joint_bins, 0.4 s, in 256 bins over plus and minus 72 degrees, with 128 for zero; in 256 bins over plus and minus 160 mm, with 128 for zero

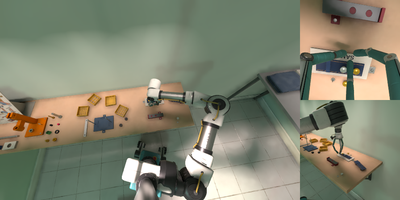R joints 115 15 -106 107 104 -75 -2, 533 69 69, -1 0 -100, 0 100 0, 17, tips 0 -14 200, 13 7 200, -13 8 200. Torso joints 253. Base. Camera 149 9 955, 42 10 -90, 22 -98 0

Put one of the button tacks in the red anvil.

120 118 129 92 129 123 104 24 128 128 128 128 128 128 128 128 128 128 128 128 128
